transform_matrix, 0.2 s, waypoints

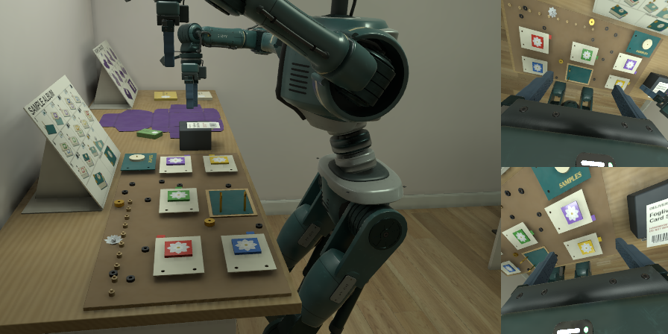R 352 -339 193, 0 19 -98, -15 -97 -18, 110. L 417 -14 379, 0 0 -100, 0 -100 0, 110. Base. Camera 414 1057 527, -17 -92 -36, -99 17 3
right matrix: 0.988 -0.155 -0.005 0.352 -0.151 -0.971 0.185 -0.339 -0.033 -0.183 -0.983 0.193; gripper: 0.110
left matrix: 1.000 0.000 0.000 0.417 0.000 -1.000 0.000 -0.014 0.000 0.000 -1.000 0.379; gripper: 0.110
base: 0.000 0.000 0.000

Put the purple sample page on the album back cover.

right matrix: 0.992 -0.129 -0.006 0.358 -0.126 -0.978 0.168 -0.321 -0.028 -0.166 -0.986 0.180
left matrix: 1.000 0.000 0.000 0.417 0.000 -1.000 0.000 -0.015 0.000 0.000 -1.000 0.379
